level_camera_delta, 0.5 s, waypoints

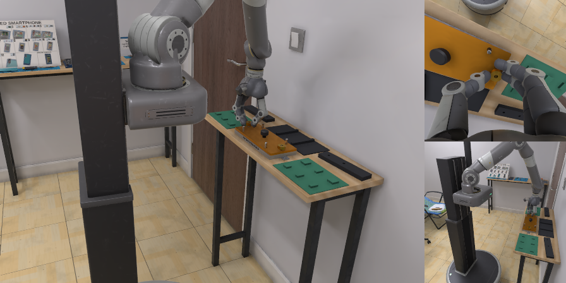R 163 524 1405, -4 100 2, -71 -4 71, 22, tips 0 -22 175, 30 7 174, 0 23 178, -30 95 176. Base. Camera 1427, 1 40 91, 100 -3 0

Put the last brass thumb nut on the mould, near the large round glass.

R498501500496626497485t500513495i500500500m500479492r500500500 B500500500
